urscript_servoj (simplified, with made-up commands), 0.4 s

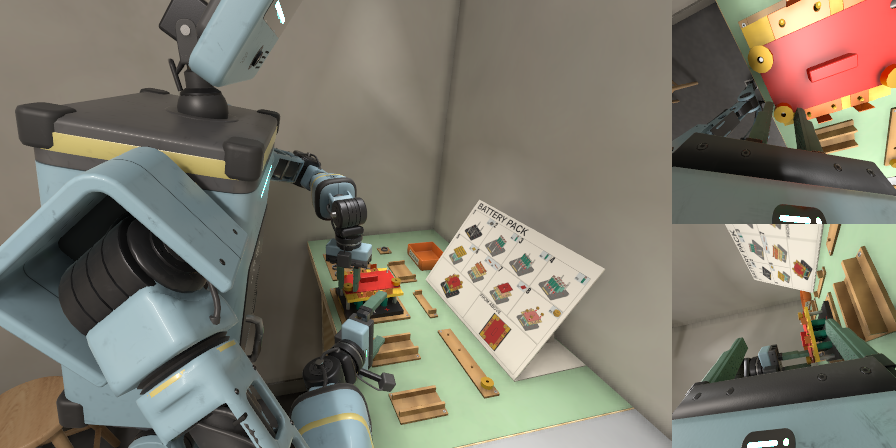R joints 49 32 -99 115 -68 -41 14, 328 62 129, 61 79 0, 1 -1 -100, 110. L joints 64 63 -80 136 -118 86 137, 281 249 98, 1 0 -100, 90 -43 1, 30. Torso joints 503. Base. Camera 183 -563 633, 7 91 -40, 100 -8 0
right: servoj([0.8619, 0.5527, -1.7293, 2.0094, -1.1832, -0.7188, 0.2461])
right: rq_move(0)
left: servoj([1.1210, 1.0909, -1.3928, 2.3710, -2.0657, 1.4997, 2.3976])
left: rq_move(186)
set_torso([0.503])
set_base([0.000, 0.000, 0.0000])

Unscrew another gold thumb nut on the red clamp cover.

right: servoj([0.8648, 0.5536, -1.7285, 2.0133, -1.1800, -0.7194, 0.2412])
left: servoj([1.2104, 1.0990, -1.4881, 2.3743, -2.0501, 1.4594, 1.5309])
left: rq_move(164)
set_torso([0.502])
set_base([0.000, 0.000, 0.0001])
